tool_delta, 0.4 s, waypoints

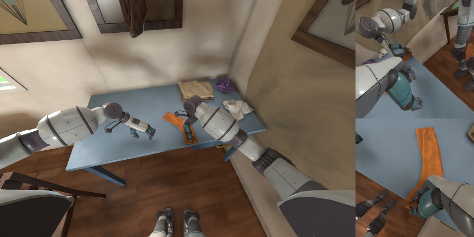R 79 696 368, 15 67 -72, -15 74 66, 0, tips 21 44 155, 30 63 155, 6 63 155. L -217 667 376, -1 100 -1, -100 -1 0, 62, tips 21 -17 154, 29 -99 155, 6 -99 155. Base. Head 0 52. Camera 1542, 0 79 61, 100 0 0

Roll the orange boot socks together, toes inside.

R500503499517500501500t502517495i499489496m500496498 L505500502500500497500t500500500m500500500 B500500500 E501500
